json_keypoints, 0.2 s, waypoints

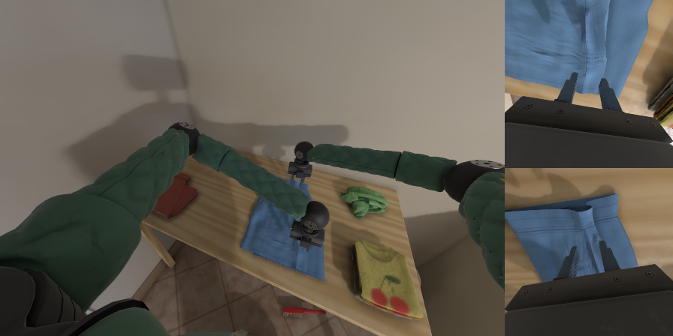R 839 -43 873, 0 0 -100, -1 -100 0, 38. L 501 -85 870, -1 1 -100, -10 -100 0, 40. Base. Camera 148 20 1553, 73 19 -66, 25 -97 0
{"right": {"points": [839.0, -43.2, 993.4, 839.4, -14.4, 873.3, 839.0, -72.3, 873.4]}, "left": {"points": [501.6, -86.1, 989.9, 497.7, -115.4, 869.8, 503.7, -55.5, 870.1]}, "base": [0.0, 0.0, 0.000]}

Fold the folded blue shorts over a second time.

{"right": {"points": [837.3, -41.2, 974.3, 835.7, -13.0, 854.3, 839.5, -69.7, 854.4]}, "left": {"points": [501.7, -80.6, 970.7, 497.8, -110.0, 850.6, 503.0, -49.9, 850.8]}}
